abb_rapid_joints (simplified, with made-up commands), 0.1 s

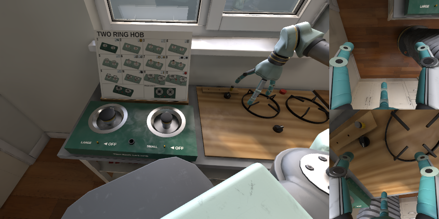R joints 73 90 -70 86 -118 109 -45, 365 -602 126, 6 12 -99, -99 -11 -7, 142, tips 0 -82 146, 71 41 147, -71 41 146. L joints 125 64 -104 106 -117 129 -94, 418 368 287, 0 0 -100, 0 -100 0, 142, tips 0 82 147, 71 -41 147, -71 -41 147. Torso joints 305. Base. Head -25 49. Camera 95 -34 558, 59 -28 -75, -43 -90 0
T_ROB_R: MoveAbsJ [72.9,89.5,-70.3,85.9,-118.2,108.8,-44.9], v10, fine, tool0;
T_ROB_R: g_MoveTo 142.1;
T_ROB_R: Set_thumb [0.0,-81.7,146.2];
T_ROB_R: Set_index [70.8,41.4,146.6];
T_ROB_R: Set_middle [-70.8,41.1,146.2];
T_ROB_L: MoveAbsJ [125.0,63.6,-103.6,106.0,-116.7,129.2,-93.6], v10, fine, tool0;
T_ROB_L: g_MoveTo 142.1;
T_ROB_L: Set_thumb [0.0,82.0,146.6];
T_ROB_L: Set_index [71.1,-41.0,146.5];
T_ROB_L: Set_middle [-71.1,-41.0,146.5];
Set_torso [305.3];
Set_base [0.0,0.0,0.0];
Set_head [-25.4,48.6];

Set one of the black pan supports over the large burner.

T_ROB_R: MoveAbsJ [70.8,88.3,-70.9,74.4,-124.0,108.7,-50.2], v500, fine, tool0;
T_ROB_R: Set_thumb [0.0,-82.2,145.9];
T_ROB_R: Set_index [71.1,41.5,146.5];
T_ROB_R: Set_middle [-70.8,40.9,146.1];
Set_base [0.0,0.1,0.0];
